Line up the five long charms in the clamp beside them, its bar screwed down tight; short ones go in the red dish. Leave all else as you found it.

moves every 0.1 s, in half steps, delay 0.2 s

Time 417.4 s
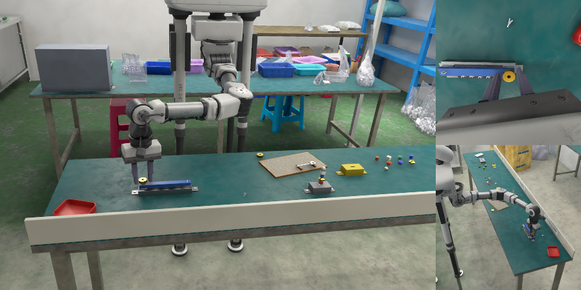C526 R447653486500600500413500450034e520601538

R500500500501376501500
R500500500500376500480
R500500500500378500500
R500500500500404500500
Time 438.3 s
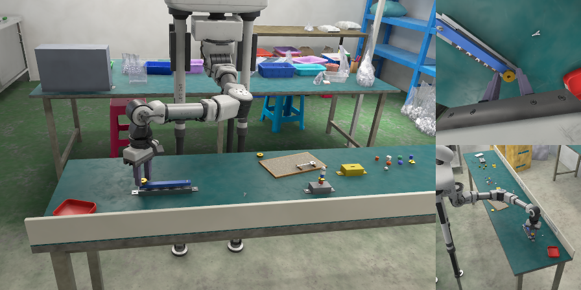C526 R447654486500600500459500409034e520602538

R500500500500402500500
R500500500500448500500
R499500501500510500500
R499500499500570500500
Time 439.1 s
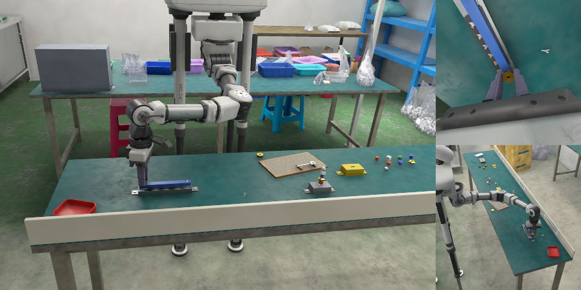C526 R447654486500600500483500401023e519604538

R499500501497626497500e499494499
R500500503497624497500
R500500503499624499500
R500500503499624499500
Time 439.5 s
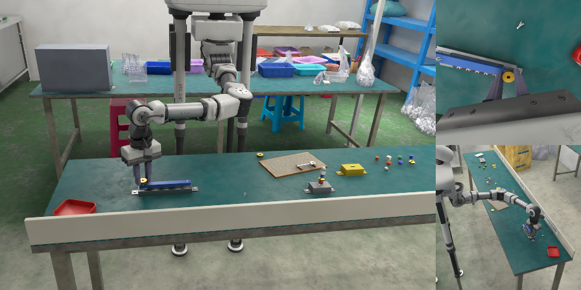C526 R447654486500600500414500449023e519601538

R501500504499624499500
R501500504500624497500
R503500503500624497500
R503500503500624497500
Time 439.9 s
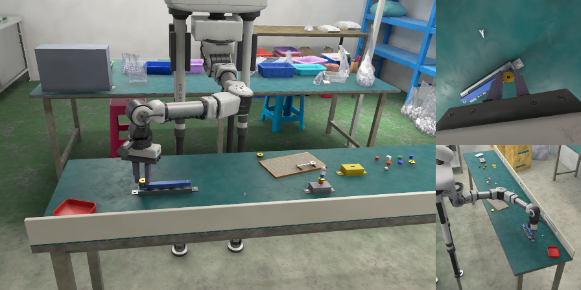C526 R446654486500600499405500531023e520599538

R503500503499624496500
R504500502499626496500e500494500
R504500502498626494500
R504500502498624494500
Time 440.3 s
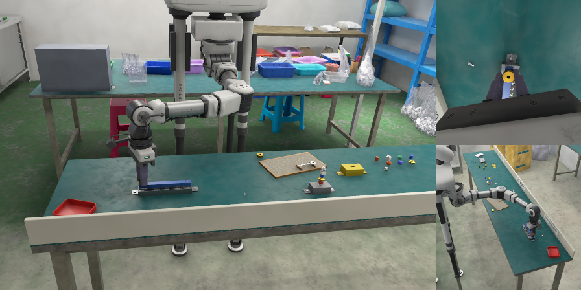C526 R446654486498600500461500592023e520597538

R506500500496624496500
R506500500497624497500
R504500499497624497500e504496502
R504500499496624498500
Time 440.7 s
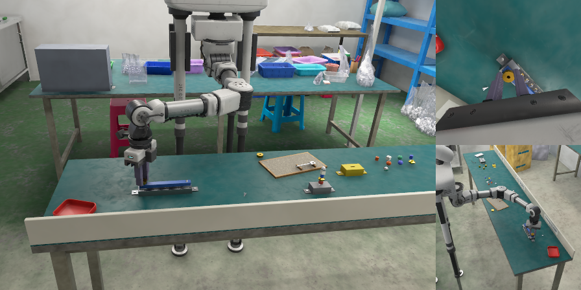C526 R446654487499600501545500589023e520596538

R504500499496624498500
R503500497496624498500
R503500497496598498500
R503500497497552500500
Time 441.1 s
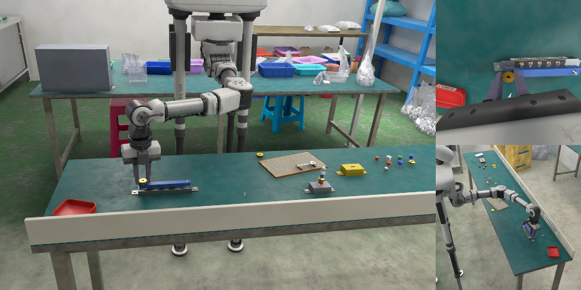C526 R447654487500600501597500524023e520595538

hold
hold
hold
R500500497499544499500
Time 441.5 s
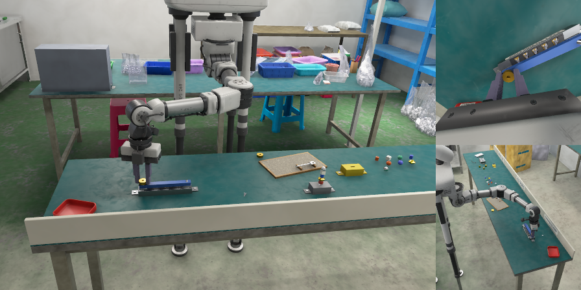C526 R447654487500600500600500491023e520594538

R500500497499580499500
R500500497499568499500
R501500499
hold
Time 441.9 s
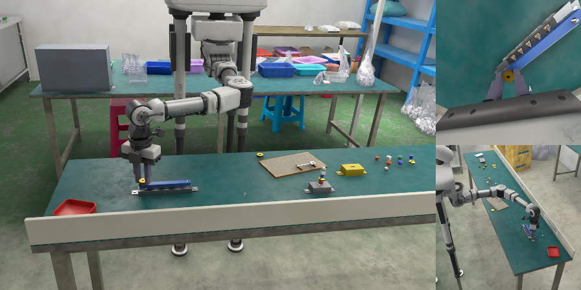C526 R447654487500600500591500459023e520594537

hold
R501500499500546500500
R501500499499582499500e500504500
R501500499499570499500
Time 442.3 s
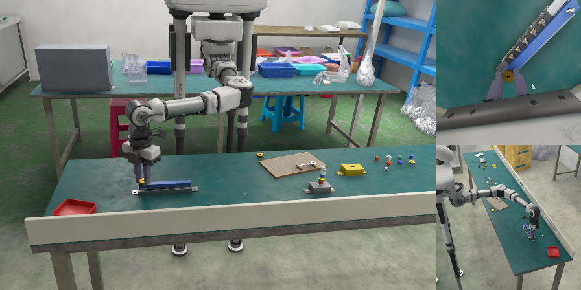C526 R447654487500600500588500453023e520593537

R500500500500532500500
hold
hold
R503500500500506500511
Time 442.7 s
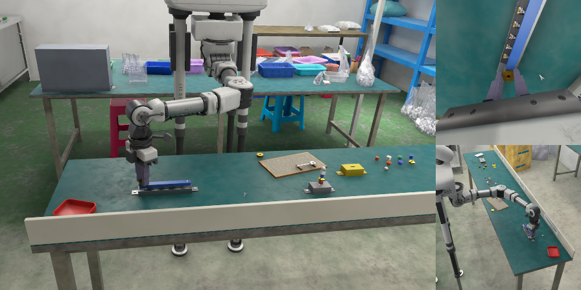C526 R447654486500600500566500425023e520594538

hold
hold
R500500500
R499500501500494500500
R499500501500456500500
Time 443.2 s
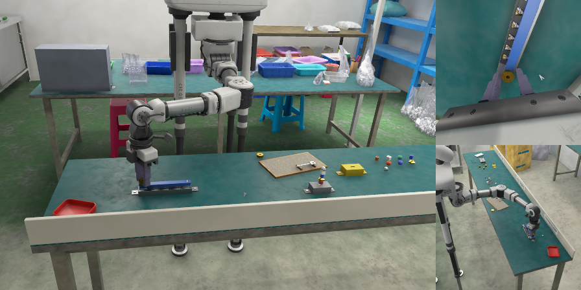C526 R447654486500600500564500423034e521594538

R500500500500416500500
R500500500500392500500
R500500500501388501500
R500500500500388503500
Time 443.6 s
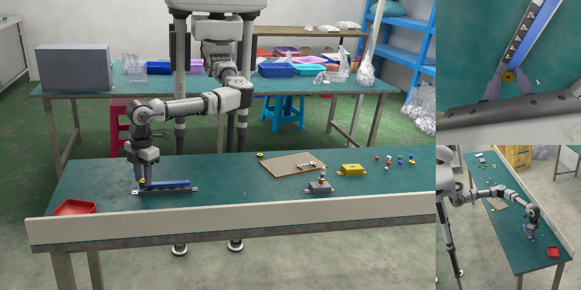C526 R447654487500600500583500444034e520594538

R500500500500386503500
R500500500501386501500e501510501
R500500500501386501481
R500500500501386501500
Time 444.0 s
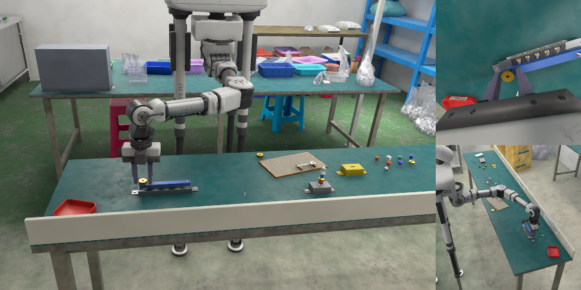C526 R447654487500600499598500518034e521594538

R500500500501394501500
R500500500501430501500
R501500501500476500500
R500500500500536500500
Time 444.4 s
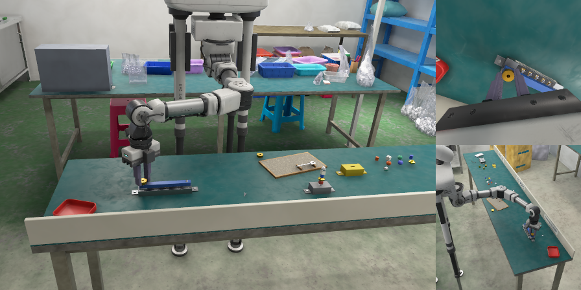C526 R447654486500600500558500582024e520596538

R500500500500584500500
R500500500499610499500
R500500503499610499500e499498499
R500500503499576499500
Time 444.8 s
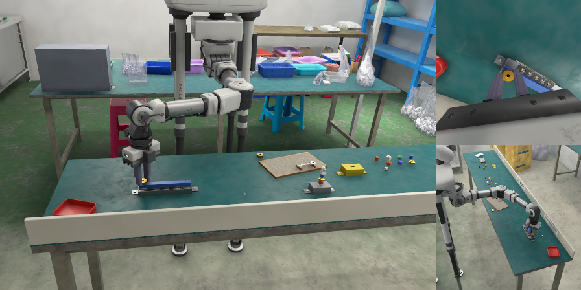C526 R447654486500600500568500573023e520595538

hold
R501500501
hold
hold
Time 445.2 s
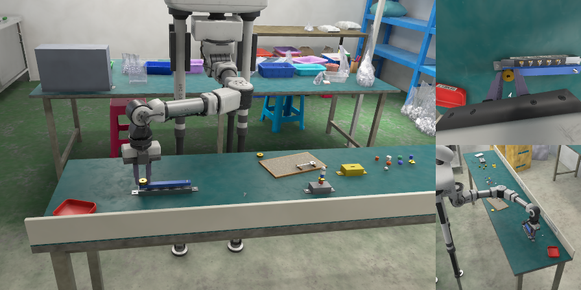C526 R447654486500600499595500533023e520595538

R501500501500550500500
R501500501499586499500
R501500501499574499500
R501500501500536497500
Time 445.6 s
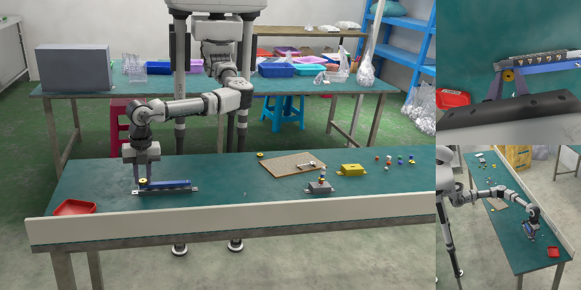C526 R447654486499600500599501515025e520595538

hold
hold
R501500499500504500510
hold
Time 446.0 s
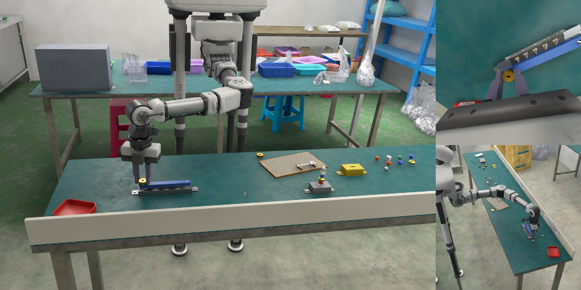C526 R447654487500600500600500492024e520594538

hold
hold
hold
hold
hold
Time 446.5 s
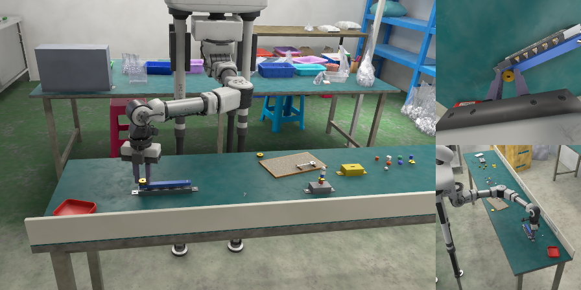C526 R447654487500600500600500491024e520594538

hold
R500498500500500500500
R501484501
R505470506500494500505
R532460525494468502500
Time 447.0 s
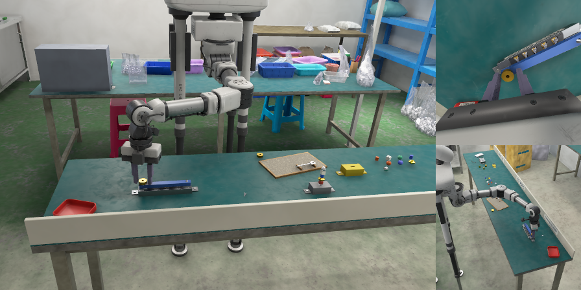C526 R447654486500600500600500491034e520594538

R564462545490440506500
R589470558481420514500
R595478563472412520500
R595486565464412526500
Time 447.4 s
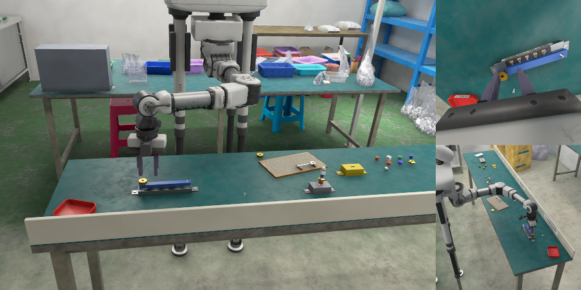C526 R453647491499600496599502511039e530591540

R594490564460414530500
R594492564461416534500e620562605
R595494565464418537500e603580614
R598494568478414538500e585578614
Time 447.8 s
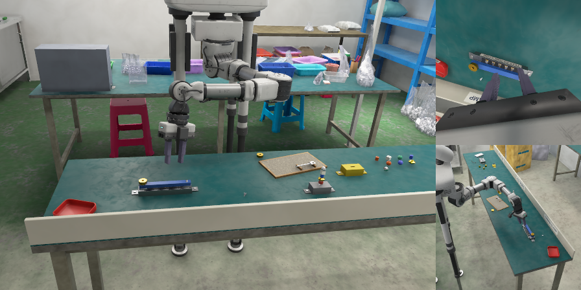C526 R472643503493595469574526562039e559592556

R603496572493412538500e565562610
R605496570514408533500
R605500570529408530500
R601500569539410527500e537492566
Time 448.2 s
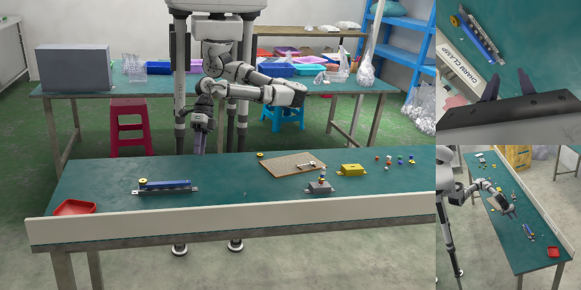C526 R491642517494586449519551584039e577606578

R601502569544410525500e542446569
R601500569542408524500e541420576
R601498569540406521500e536434583
R603498569534404518500e532442600
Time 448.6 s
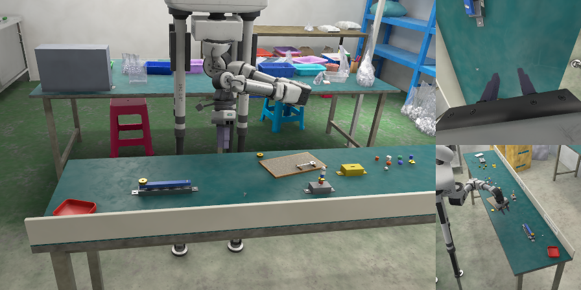C526 R512642531503595469456529585039e585606593

R605500570527402516500e524452612
R601498569518406511500
R590500562511416506500
R567500545507438502500
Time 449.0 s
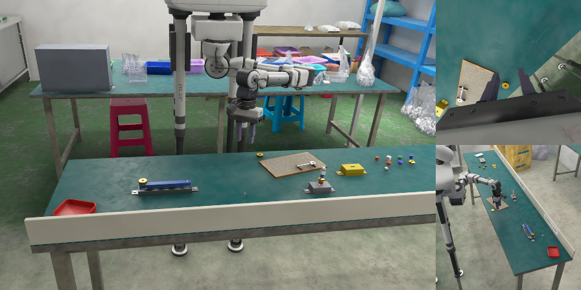C526 R532641545502600494409504542039e592594613

R542500527503460500500
R519500513501482499500
R507500505500494500500
hold
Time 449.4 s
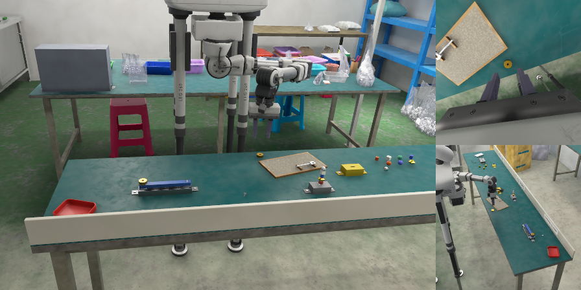C526 R546641554500600500400500497039e592593631

hold
hold
R497510500
R497524503
R497544503
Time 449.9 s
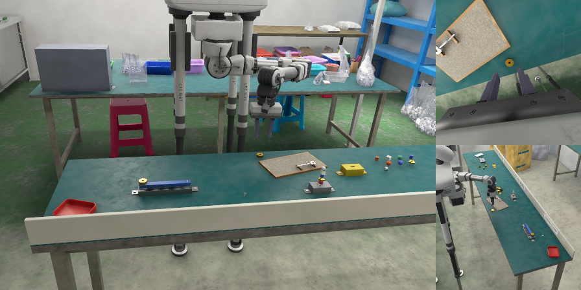C526 R547641555500600500400500494039e592593632

R497560503
R497572503
R499570501
R500554500
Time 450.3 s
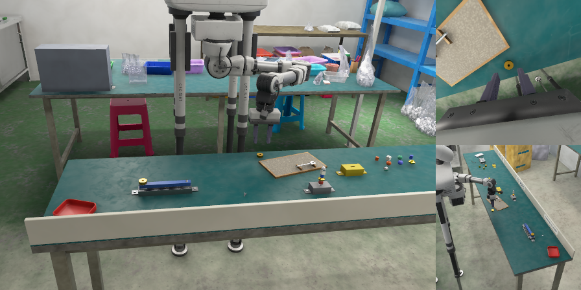C526 R546649556500600500400500494039e592597632

R500534500
R501516501
hold
R500500500
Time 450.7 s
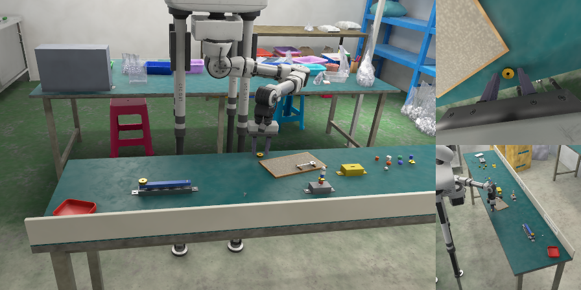C526 R546660556500600500400500494039e591602633

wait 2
R499502499
R499506499501500499500
R499508499
R500508500
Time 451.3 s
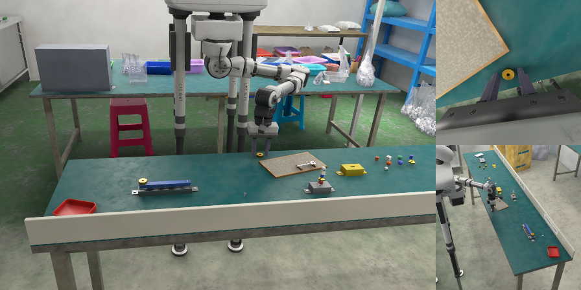C526 R546661556500600500400500494039e591602633

hold
hold
hold
R501500499500500500480
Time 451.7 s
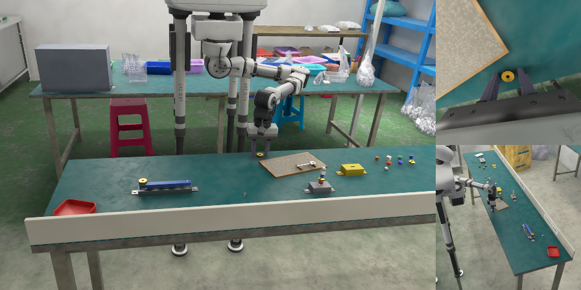C526 R546662556500600501400501494039e591603632

hold
R500500500
hold
hold
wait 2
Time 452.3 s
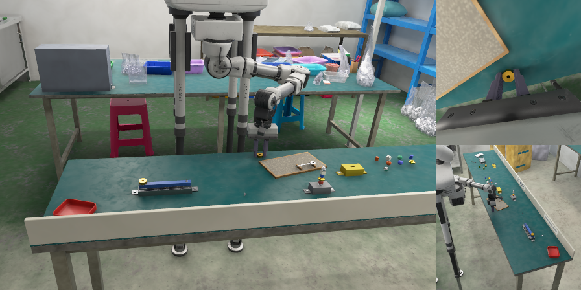C526 R546662556500600501400501494023e591603632

R500500500500500500495
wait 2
R500486500
R496470496500498500500e502496493
R480450480497486500500e503490470
R460440463497470500500
R437440441492454499500
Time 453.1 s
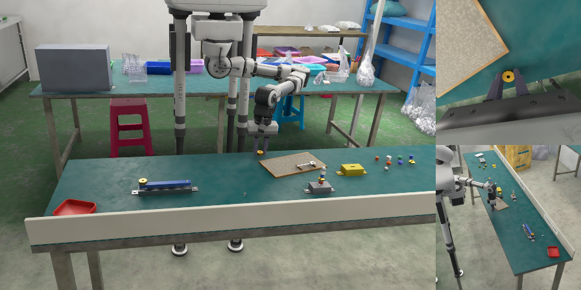C526 R546659555501600500400501493023e592602632

R421448426483442499500
R413460417473436500500
R412468415464436502500
R412476415458436510500
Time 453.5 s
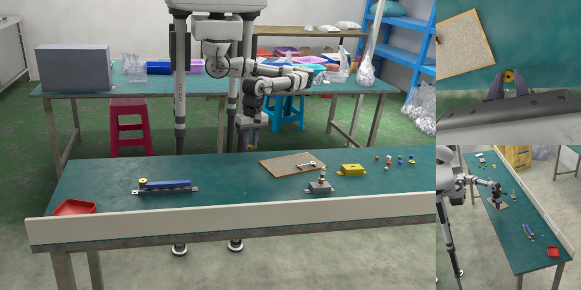C526 R533647543503600493408500461023e591599616

R410480416459436517500e470532412
R410486414469436525500
R409488412483436529500
R412492412504436529500
